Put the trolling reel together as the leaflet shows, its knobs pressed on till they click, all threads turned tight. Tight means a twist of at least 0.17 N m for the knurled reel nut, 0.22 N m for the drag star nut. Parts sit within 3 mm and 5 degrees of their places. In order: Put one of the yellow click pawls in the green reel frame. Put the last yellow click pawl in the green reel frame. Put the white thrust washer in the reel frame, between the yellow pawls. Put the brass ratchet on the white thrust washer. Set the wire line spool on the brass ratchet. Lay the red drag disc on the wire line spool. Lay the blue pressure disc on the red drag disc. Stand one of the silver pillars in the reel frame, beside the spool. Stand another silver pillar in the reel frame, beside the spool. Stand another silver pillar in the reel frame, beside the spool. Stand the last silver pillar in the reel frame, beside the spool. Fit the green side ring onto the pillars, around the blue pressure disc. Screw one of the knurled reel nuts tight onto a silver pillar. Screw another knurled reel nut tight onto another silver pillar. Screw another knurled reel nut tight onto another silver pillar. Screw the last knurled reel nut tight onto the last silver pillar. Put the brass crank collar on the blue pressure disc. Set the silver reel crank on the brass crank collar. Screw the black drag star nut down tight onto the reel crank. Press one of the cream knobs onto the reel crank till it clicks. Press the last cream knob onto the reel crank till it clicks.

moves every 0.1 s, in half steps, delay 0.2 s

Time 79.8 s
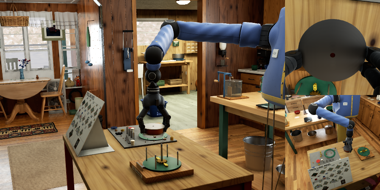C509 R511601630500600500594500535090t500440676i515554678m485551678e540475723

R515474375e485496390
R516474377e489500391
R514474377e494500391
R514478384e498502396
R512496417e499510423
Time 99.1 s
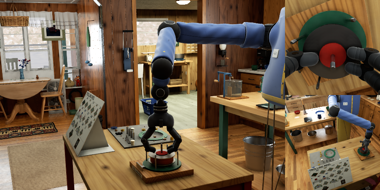C509 R516612581501600501600499497047t500464658i515534660m485534660e535481678

R470464579t500502500i500497500m500497500e500470570
R457488608t500501500i500497500m500497500
R453504615t500504498i500496499m500496499
R454512617t500502500i500499500m500499500
R455512615m500501500e508502591
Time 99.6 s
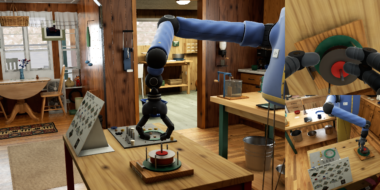C509 R507605603501600501600499497040t500467658i515530660m485530660e536475698

R455510615t500499501i500501501e511500588
R455508615e514502582
R455510615501500502500e516502577
R453510615
R453508615
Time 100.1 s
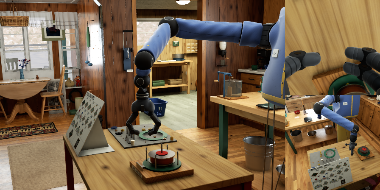C509 R495608634501600501600499497040t500468659i515530660m485530660e539475721

R454510617500500500500
R455510615e519508563
R455510615e518506555
R453508615e519506552
R454510617501500502500e517512547
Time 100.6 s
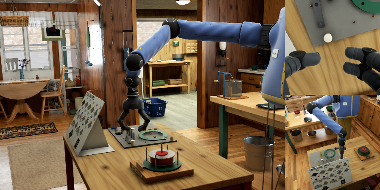C509 R482611665501600500600499497040t500468659i515530660m485530660e545475740

R454508617e519510546
R453508615e518516542
R456510617e515540541
R455510615e513540536
R454510617
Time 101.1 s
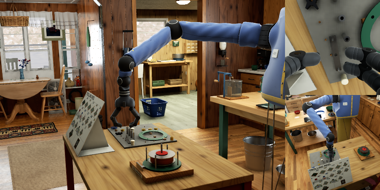C509 R470615697501600500600499497040t500468659i515530660m485530660e551479753

R453508615
R455508615
R456508617e502542510
R457510614
R459512609
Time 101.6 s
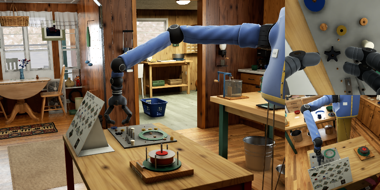C509 R457618728501600500600499497040t500468659i515530660m485530660e553486759

R467514578
R481518547501500504500
R494512519
R502502506
hold
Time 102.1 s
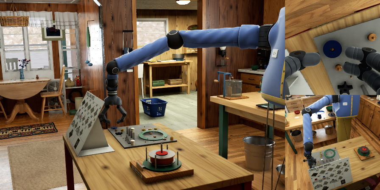C509 R450623747500600500600500497040t500468659i515530660m485530660e552492757

hold
hold
hold
R501512497
R501528497
R503536497
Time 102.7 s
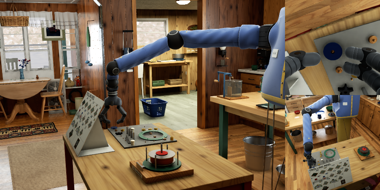C509 R450623747500600500600500497040t500468659i515530660m485530660e552493757

R503528497
R503516497500500500500
hold
hold
Rt500505500i500496500m500496500
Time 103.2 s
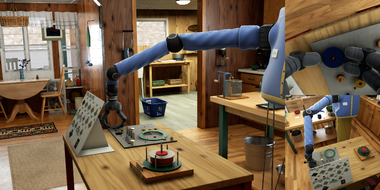C509 R449631747500600500600500497040t500468659i515530660m485530660e551497755

Rt500506500i500495500m500495500
Ri500495500
R504496499t500503500i500495500m500495500
Rt500498500i500499500m500499500
Rt500500499i500498499
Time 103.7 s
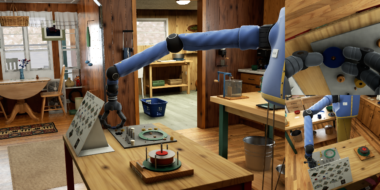C509 R449630747500600500600500497030t500473659i515526661m485526660e551497755

Rt500501498m500499499
Rt500504498i500497499m500498499
Rt500503499
hold
Rm500498500
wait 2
